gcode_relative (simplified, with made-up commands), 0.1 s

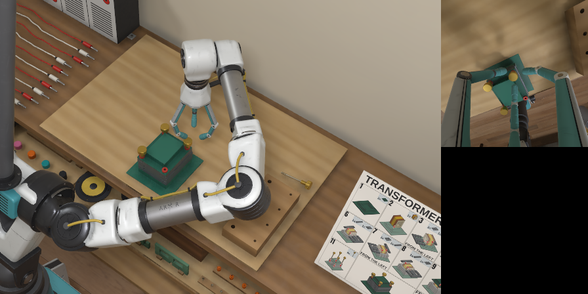R 536 -194 957, 0 0 -100, -81 -59 0, 37, tips 0 -26 199, 21 13 199, -21 13 199. Base. Camera -334 -824 2343, 51 31 -80, 60 -80 6

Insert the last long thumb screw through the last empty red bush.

G91 G1 X8.8 Y-20.4 Z-4.6 A0.6 B-0.1 C-0.2 S41.8
